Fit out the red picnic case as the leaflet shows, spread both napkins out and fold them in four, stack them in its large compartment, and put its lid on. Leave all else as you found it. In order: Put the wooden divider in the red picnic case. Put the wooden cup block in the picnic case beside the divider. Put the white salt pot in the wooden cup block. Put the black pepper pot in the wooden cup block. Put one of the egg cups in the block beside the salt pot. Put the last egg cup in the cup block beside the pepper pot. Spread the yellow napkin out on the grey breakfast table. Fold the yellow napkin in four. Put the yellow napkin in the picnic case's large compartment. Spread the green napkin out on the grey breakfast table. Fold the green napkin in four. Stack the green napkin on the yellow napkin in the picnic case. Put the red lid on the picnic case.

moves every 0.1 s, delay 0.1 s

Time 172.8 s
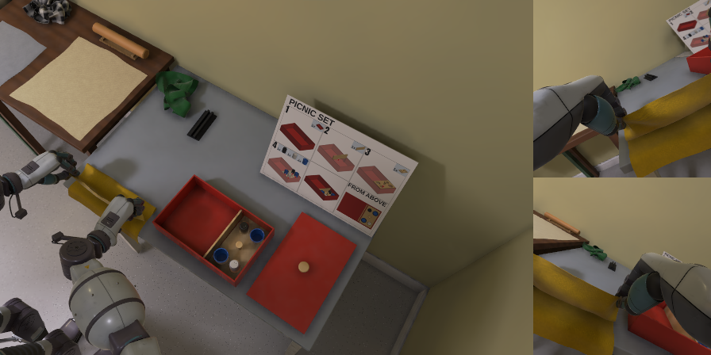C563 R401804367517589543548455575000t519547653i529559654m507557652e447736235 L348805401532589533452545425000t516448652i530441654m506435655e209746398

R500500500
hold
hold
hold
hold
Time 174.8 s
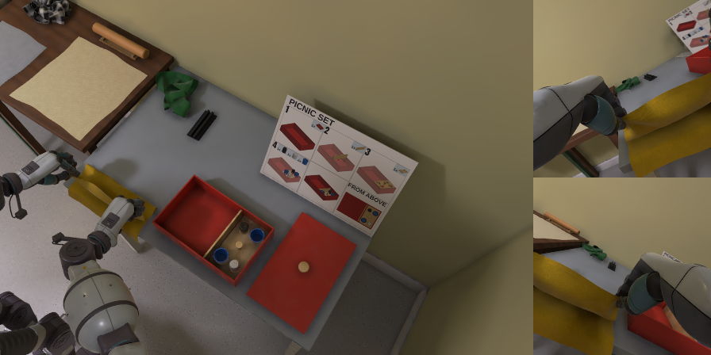C563 R401805367517589543548455575000t519547653i529559654m507557652e439728233 L348805401532589533451545425000t516448652i530441654m506435655e210753404

R509500494 L509500494e511506498 B500511500
R508500495 L508500495e509505499 B500509500
R506500496 L506500496 B500506500
hold
hold
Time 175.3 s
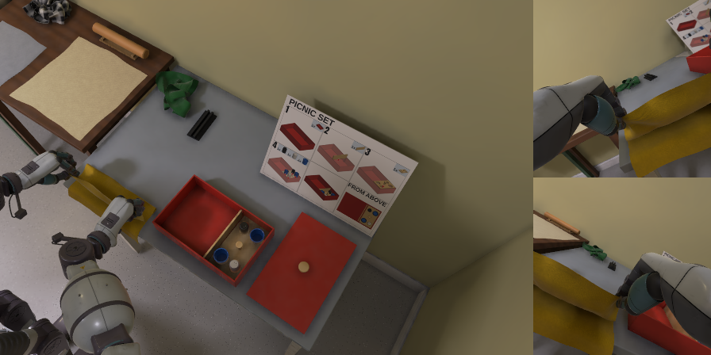C563 R401805367517589543548455575000t519547653i529559654m507557652e436725232 L348805401532589533451545425000t516448652i530441654m506435655e210756406

hold
hold
hold
hold
R494507492502500498500 L494507492503500498500
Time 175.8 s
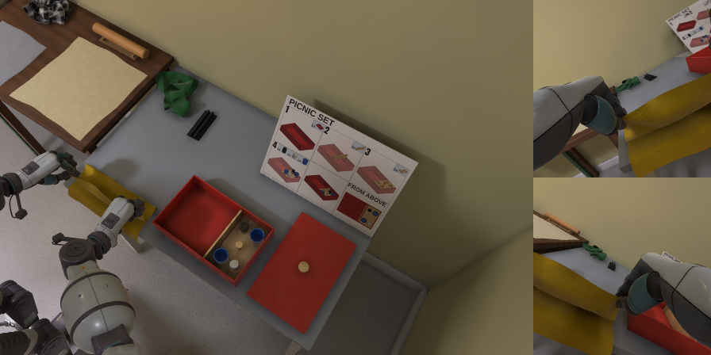C563 R401805367517589543548455575000t519547653i529559654m507557652e436725232 L348805401532589533451545425000t516448652i530441654m506435655e210756406

R489515483505500497500 L488515483505500496500
R483523475507500496500 L483523475507500495500e488515481
R482523474509500495500 L482522474508500494500e489515481
R483522476508500495500 L483521475508500495500e490514482
R486520480507500495500 L485519479506500496500e492512483
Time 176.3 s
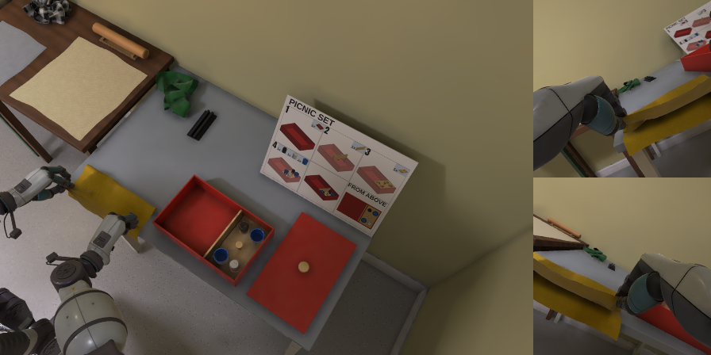C563 R394814356523582552545444570000t519547653i529559654m507557652e431732226 L341814391538582543455557431000t516448652i530441654m506435655e205762398

R492510490 L492510489504500497500
R496505496 L497505496
hold
hold
hold
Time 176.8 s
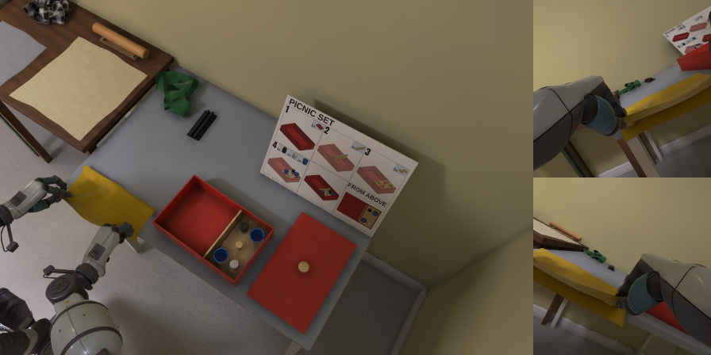C563 R392816354525580555543440567000t519547653i529559654m507557652e429734226 L339816388540580545457560433000t516448652i530441654m506435655e204764395

L500500500
hold
R499500499
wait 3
Rt505529488i500483492m500495497 Li499517491
Rt504515494i500496498m499506501 Lt507484494i500503499m500503497
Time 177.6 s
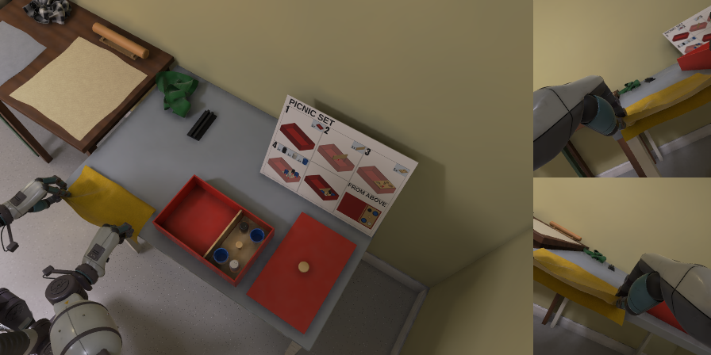C563 R392816354525580555543440567000t519547653i529559654m507557652e429734225 L339816388540580545457560433000t516448652i530441654m506435655e204764395

Rt502490500i501521503m499523503 Lt506506500i500489502m500487500
Rt502472501i502539502m499541503 Lt506519502i500476502m500479500
Rt503467501i501539500m500536502 Lt506527501i500473499m501481499
Rt501474500i500524498m500521499 Lt503523500i500477497m500486499
Rt500489499m500508499 Lt500510500i500489499m500495500
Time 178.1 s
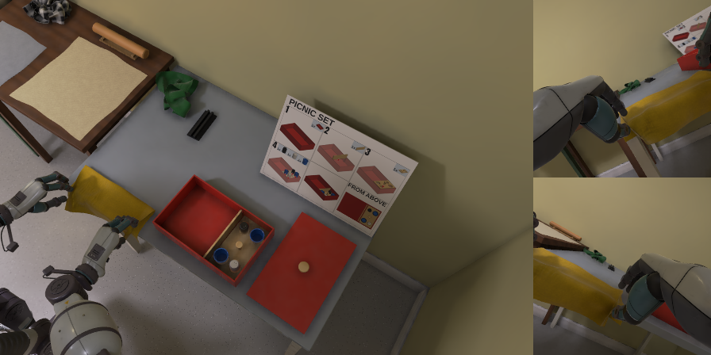C563 R392816354525580555543440567060t522518654i530599655m506598655e429734225 L339816388540580545457560433037t522471653i530414654m506413654e204764395

Li500498500
hold
hold
Lt500499500
hold
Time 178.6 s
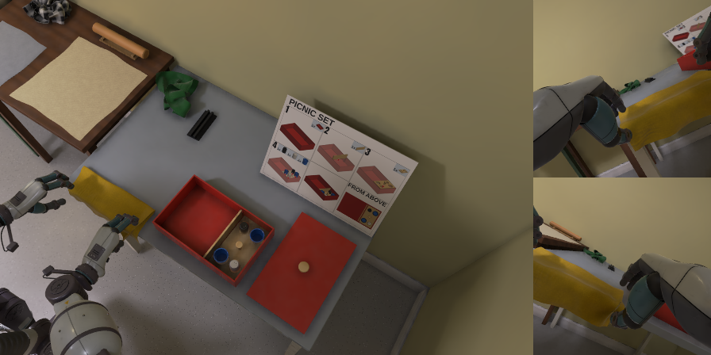C563 R392816354525580555543440567065t522515653i529601654m506600654e429734225 L339816388540580545457560433041t522473654i530412654m506412655e204764395

hold
hold
hold
R500499500 L500499500
hold
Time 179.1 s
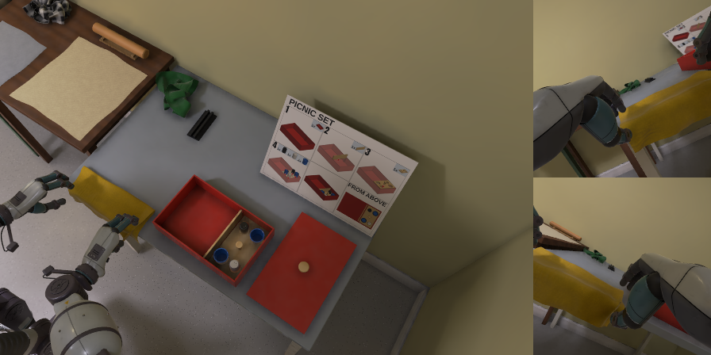C563 R392816354525580555543440567065t522515653i529601654m506600654e429734225 L339816388540580545457560433040t522472653i530412654m506412655e204764395

hold
R500499498 L499499500
R497494490 L493494494
R492488482 L487489488
R484480482498502501500 L482482486498501501500
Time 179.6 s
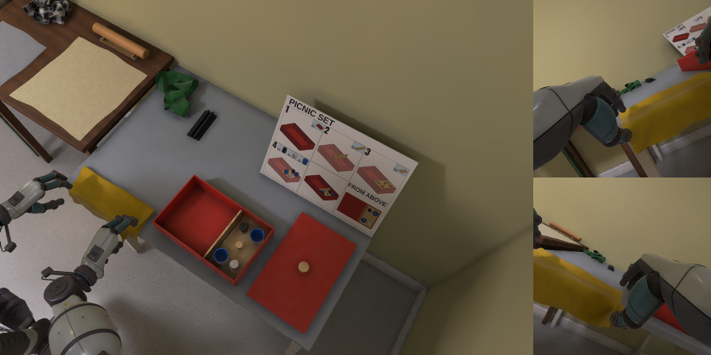C563 R391814350525580555543440567065t521515653i529601654m506600654e429732223 L337814386540580545457560433040t522472653i530412654m506412655e202763395

R477475488494504502500e502497500 L482476490496502502500e483486507
R469468503490507503500e500512516 L483467502491504503500e479472518
R461467516487510503500e495531533 L486462512486505504500e475460525
R455473527490511501500e484553549 L488457519483506504500e472450529
R451485531495510498500e472566558 L489456520482507504500e473445528
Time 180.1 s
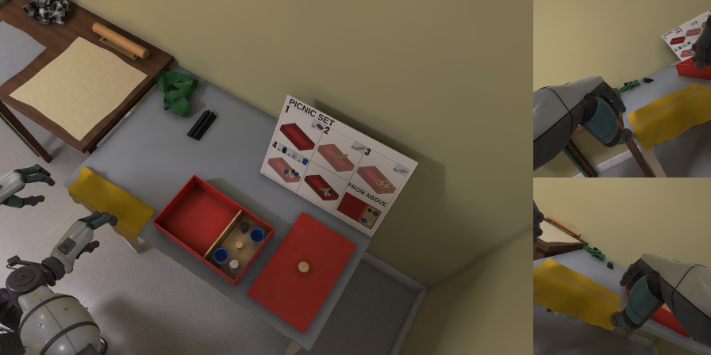C563 R375800352528588540554452569065t521515653i529601654m506600654e427741232 L329798386538588528449546427040t522472653i530412654m506412655e191748403

R451499535500510495500e460572561 L490458521482507504500e474444527
R451505538504510494500e451569560 L493459523482506503500e477444523
R451509539506509493500 L497465524484501498500
R451510540507509493500e432561542 L499470526487495493500
R452510539507509493500e418560526 L501475527489490490500
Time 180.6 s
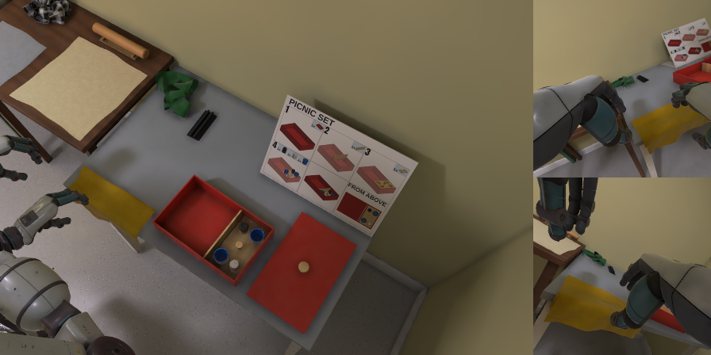C563 R352802370542582539559443557065t521515653i529601654m506600654e402774259 L326780396540592501446525420040t522472653i530412654m506412655e180726411

R453509537507508493500e410555515 L503476529490489488500
R461508531506507494500e422540509 L505478530489488488500
R472507523505505495500e441525506 L506480531489488488500
R486503513e468511503 L508480532490488488500
L509482531490489489500
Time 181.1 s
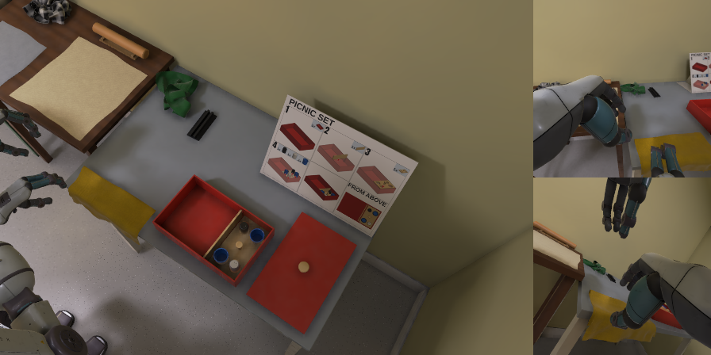C563 R334805383553575540560433545065t521515653i529601654m506600654e368792264 L329768411559581495468517407040t522472653i530412654m506412655e175720411

R501500501 L509481531490489489500
L508480531490489489500
L507481531490488489500
L506482529491489489500e502499502
L506485524492491491500e503499502
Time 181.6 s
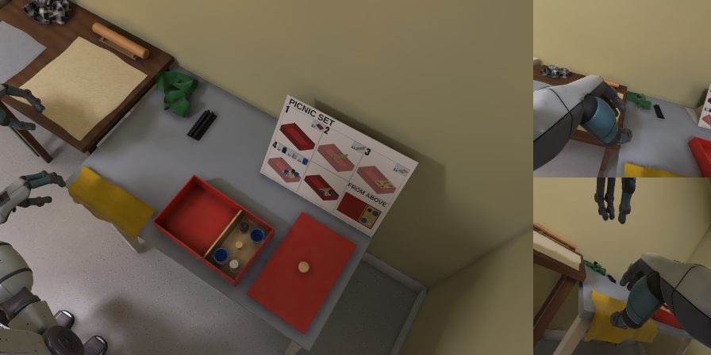C563 R335805384553574541559433545065t521515653i529601654m506600654e368792264 L333758426574567494488505401040t522472653i530412654m506412655e175719411

L505489518494493493500e502500502
L503494509497496496500
L501499503
hold
hold
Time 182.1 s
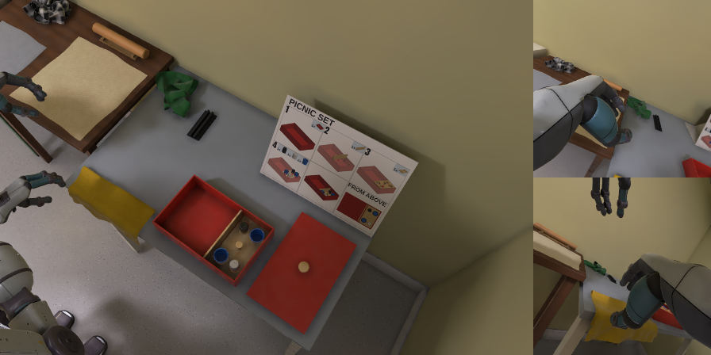C563 R335805384553574541559433545065t521515653i529601654m506600654e368792264 L334754431579562496495500400040t522472653i530412654m506412655e176719412

hold
hold
R511500498498499502500t500503500i500498500m500499500 L503507496502502504500t500498500i500501500m500502500
R524500497496497504500t500506500i500495500m500495500 L507515491504504508500t500494500i500504500m500505500
R540500495493494507500t500510500i500491500m500492500e539484481 L513525486507506512500m500505500
R550499494491492508500t500511500i500489500m500489500e550477478 L516530483508507514500t499495500i500504500m500505500
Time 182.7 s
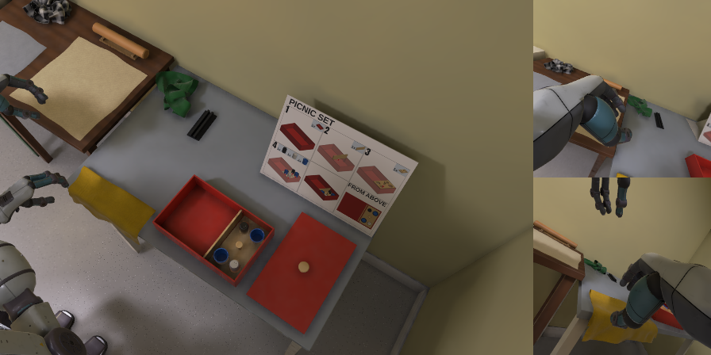C563 R340805383549578539560437549059t522518653i529597654m506598654e376789260 L336759429574567495491503400034t522469653i530414654m506415655e180722413

R556498494490492509500t500511500i500489500m500489500e555471476 L517533481509508516500t499496500i500504500m500504500
R556499494490492510500t500509500i500489500m500489500e554468475 L517534481509508517500t500498500i500501500m500501500
R555499494490492510500t500509500i500496500m500495500e553464476 L516534480509508517500t501491498i500505499m500503499
R555499494491491509500t500502500i500496500m500495500e552460477 L516534480509509517500t500499500i500502500m500501500
R556498495491491509500t500503500i500497500e550456478 L516533480509509516500t500501500
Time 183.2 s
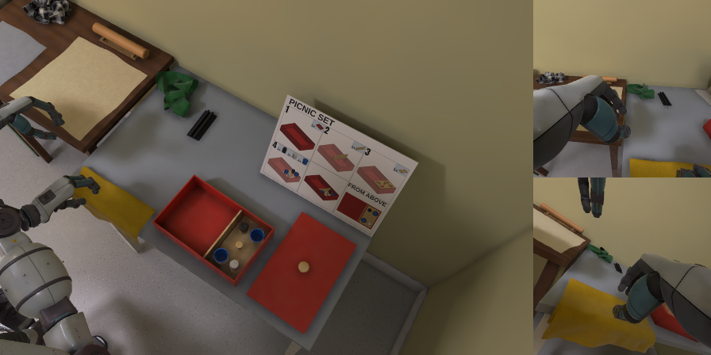C563 R367805380531590530561457567030t522533653i529583654m506583654e403772249 L343776420552585498475513404022t522461653i530419654m506420654e197731418

R556499494490492510500i500498500m500499500e547454479 L517535480509508517500
R555499494490492510500t501510498i500494499m500497499e544453482 L517534480509508517500
R552499495491492509500t500502500i500499500m500499500e539453484 L517535480509508517500
R543500496493493508500t500504499i500497500m500498500e530461487 L516535480509509516500
R531499497495496506500t499497501i500502501m500501501e520471492 L516532481509508515500
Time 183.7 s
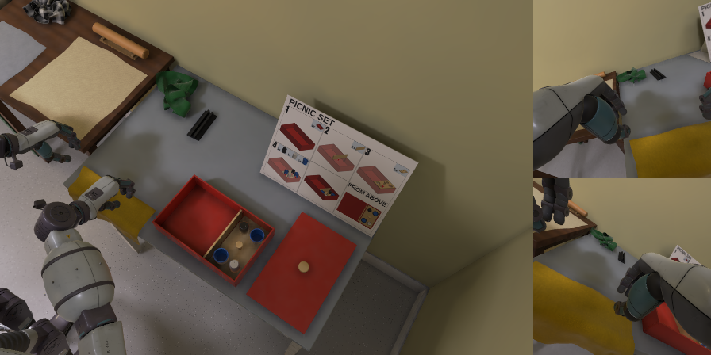C563 R393806377514597518555478580021t522538653i529579654m506580654e423750240 L351794410525597506457517411024t521464653i530420654m506420655e217739420

R515501497497498503500e510485496 L512529484508507513500
R506499499499499501500e503495499 L510521488506505510500
L505511494503503506500
Rt500499500
hold
